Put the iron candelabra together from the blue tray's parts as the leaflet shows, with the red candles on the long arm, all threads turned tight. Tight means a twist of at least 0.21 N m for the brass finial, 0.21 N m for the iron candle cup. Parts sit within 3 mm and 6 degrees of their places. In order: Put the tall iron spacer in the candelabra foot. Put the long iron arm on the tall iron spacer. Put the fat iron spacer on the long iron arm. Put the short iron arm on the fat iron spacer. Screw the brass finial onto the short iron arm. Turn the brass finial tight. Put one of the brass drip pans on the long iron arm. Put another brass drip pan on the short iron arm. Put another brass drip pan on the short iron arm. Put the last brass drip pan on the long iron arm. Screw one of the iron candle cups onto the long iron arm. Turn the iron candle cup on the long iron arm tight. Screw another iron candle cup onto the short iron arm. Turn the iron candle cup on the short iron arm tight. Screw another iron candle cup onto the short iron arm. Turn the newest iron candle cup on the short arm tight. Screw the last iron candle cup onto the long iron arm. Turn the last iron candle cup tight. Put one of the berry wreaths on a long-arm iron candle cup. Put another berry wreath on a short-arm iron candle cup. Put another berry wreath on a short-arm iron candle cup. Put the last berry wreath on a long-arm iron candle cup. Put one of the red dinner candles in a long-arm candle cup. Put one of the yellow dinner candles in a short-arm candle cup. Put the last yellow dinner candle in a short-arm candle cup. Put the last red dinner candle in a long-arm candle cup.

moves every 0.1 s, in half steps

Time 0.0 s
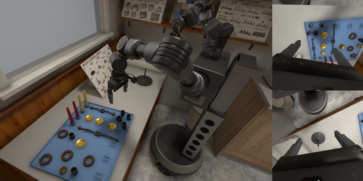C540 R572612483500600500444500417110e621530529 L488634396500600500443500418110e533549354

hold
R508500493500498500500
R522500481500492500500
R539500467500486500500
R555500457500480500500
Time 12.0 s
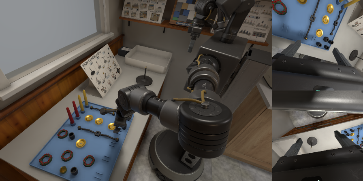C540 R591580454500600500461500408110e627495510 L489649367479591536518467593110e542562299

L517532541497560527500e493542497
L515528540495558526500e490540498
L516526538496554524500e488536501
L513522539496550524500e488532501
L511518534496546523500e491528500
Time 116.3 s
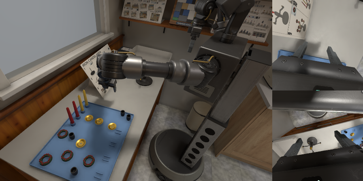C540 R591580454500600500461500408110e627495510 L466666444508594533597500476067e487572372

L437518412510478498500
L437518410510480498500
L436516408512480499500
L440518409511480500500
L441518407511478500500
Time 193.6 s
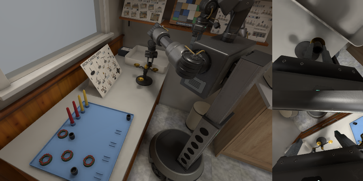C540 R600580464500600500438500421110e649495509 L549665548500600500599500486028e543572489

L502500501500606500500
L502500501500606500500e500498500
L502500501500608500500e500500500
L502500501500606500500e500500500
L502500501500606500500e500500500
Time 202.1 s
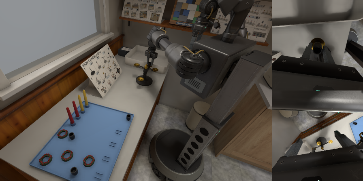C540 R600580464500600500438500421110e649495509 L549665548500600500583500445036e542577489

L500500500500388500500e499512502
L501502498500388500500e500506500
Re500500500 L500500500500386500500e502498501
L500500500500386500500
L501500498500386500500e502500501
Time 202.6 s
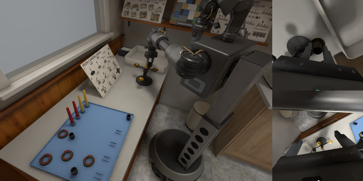C540 R600580464500600500438500421110e649495509 L549665548500600500590500543036e542579489

Re500498500 L500498500500388500500e500492500
L500500500500386500500e501496498
L501502498500386500500e499504497
L499494502500386500500e499494502
L501500498500386500500e502502501
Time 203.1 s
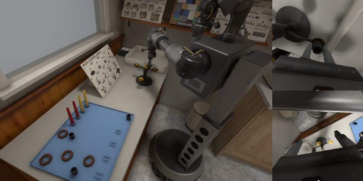C540 R600580464500600500438500421110e649495509 L549665548500600500509500600036e542578489

Re498498499 L500500500500386500500e502500501
L500502500500386500500e501500503
L501502498498386499500e503502503
L500496500500386500500e500498500
L500500500500386500500e500500500
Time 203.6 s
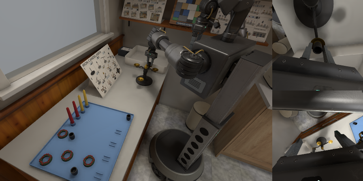C540 R600580464500600500438500421110e649495509 L549665548500600500419500559036e543578489

L500500500500386500500e499500502
L500500500500390500500e501500503
L500500500500406500500
L500500500500424500482e499500502
L501502498500450500500
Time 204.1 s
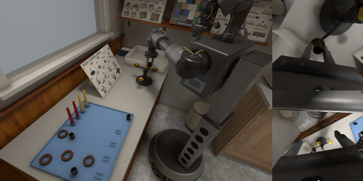C540 R600581464500600500438500421110e649496509 L549665548500600500402500478036e543579490

L500498500500470500500
L500498500501494498500
L500498500501516498500
L500500500500540500500
L500500500500562500500
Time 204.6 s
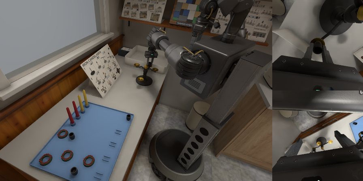C540 R600580464500600500438500421110e649496509 L549665548500600500400500490028e542578489

L500500500500584500500
L500500500500598500500
L500500500500604500500
L500500500500606500500
L500500500500606500500e502488501
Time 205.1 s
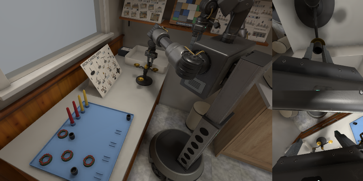C540 R600580464500600500438500421110e649496509 L549665548500600500431500572028e543574489

L500500500500606500500e502494501
L500500500500604500500e497500501
L500500500500606500500
L500500500500606500500e500500500
L500500500500606500500e497504501
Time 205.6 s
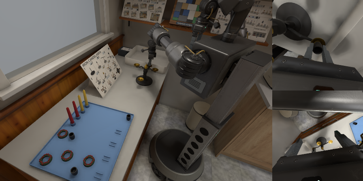C540 R600580464500600500438500421110e649495509 L549665548500600500520500598028e543573489

L499500502500608500500e497500501
L499500502500606500500e499502502
L499500502500606500500e499506502
L499500502500604500500
L499500502500608500500e497498501
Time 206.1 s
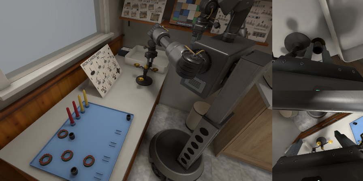C540 R600580464500600500438500421110e649495509 L549665548500600500592500539028e543573489

L499500502500608500500
L499500502500606500500e497502501
L501500503500606500500e499502502
L501500503500606500500e497500501
L501500503500606500500e497498501
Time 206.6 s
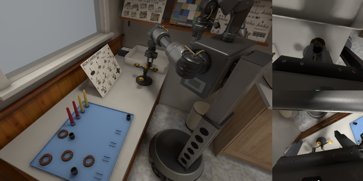C540 R600580464500600500438500421110e649495509 L549665548500600500584500446028e543573489

L501500503500606500500e497500501
L501500503500606500500e497500501
L502500501500608500500e500502500
L502500501500604500500
L502500501500588500500
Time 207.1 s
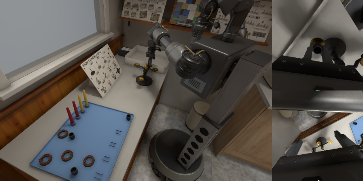C540 R600580464500600500438500421110e649495509 L549665548500600500505500400028e543572489

L502500501500568500500
L502500501500538500500
hold
L502500501500502500500
hold
L502500501500500500510
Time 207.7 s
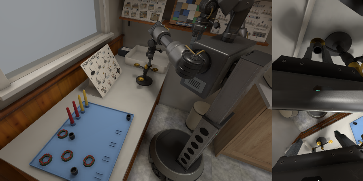C540 R600580464500600500438500421110e649495509 L549665548500600500482500402028e544570489

L502500501500492500508
L502500501500482500500
L500500500500458500500
L498500499500434500500e491524500
L498500499500412500500
